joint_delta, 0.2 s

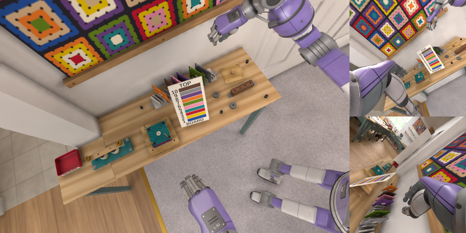R joints 83 51 -13 88 73 -84 -34, 598 -351 329, 35 -6 -93, 69 69 22, 12, tips 15 34 124, 24 60 126, 6 60 125, -10 40 66. L joints 107 60 -34 123 -92 94 -159, 441 198 406, 17 0 -98, -81 58 -14, 96, tips 15 12 123, 21 -106 124, 4 -106 125, -13 -107 122. Torso joints 426. Base. Camera 454 157 926, 27 -24 -93, -90 -40 -16

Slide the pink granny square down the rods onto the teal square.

R459463488496474580426499t500500500i500500500m500499500r500500499 B500500500
